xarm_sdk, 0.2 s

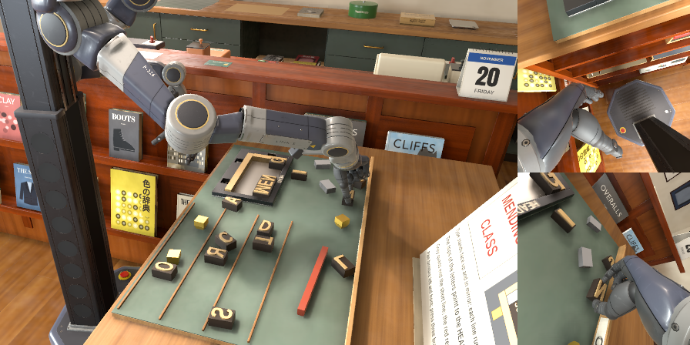R 672 -130 41, 26 -3 -97, 21 98 2, 23, tips 15 20 124, 15 72 125, 6 44 69, -10 40 62, -21 40 56. L 164 126 -9, -52 -22 -82, -84 -3 54, 96, tips 15 12 123, 21 -106 124, 4 -106 125, -13 -107 122, -28 -104 102. Base. Camera 492 -1079 645, -4 86 -51, 100 6 3
right.set_servo_cartesian([672.3, -130.2, 41.2, 178.7, 14.9, 167.6])
right.set_gripper_position(203)
right.move_thumb(14.9, 20.2, 124.0)
right.move_index(14.9, 72.3, 125.4)
right.move_middle(6.3, 44.0, 69.4)
right.move_ring(-9.7, 40.3, 61.5)
right.move_little(-20.9, 40.1, 55.8)
left.set_servo_cartesian([164.0, 126.2, -9.3, 146.7, -9.7, -81.3])
left.set_gripper_position(850)
left.move_thumb(15.1, 12.0, 123.1)
left.move_index(21.1, -105.7, 124.2)
left.move_middle(4.0, -106.2, 125.3)
left.move_ring(-12.5, -106.9, 121.5)
left.move_little(-28.1, -104.4, 102.2)
base.move(0.0, 0.0, 0.0)

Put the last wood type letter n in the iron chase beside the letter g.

right.set_servo_cartesian([672.5, -129.5, 56.1, 178.7, 14.9, 167.6])
right.set_gripper_position(75)
right.move_thumb(16.0, 31.9, 121.9)
right.move_index(16.1, 60.4, 123.3)
right.move_middle(6.3, 44.0, 67.1)
right.move_ring(-9.7, 40.3, 59.0)
right.move_little(-21.0, 39.8, 54.2)
base.move(0.1, 0.0, 0.0)
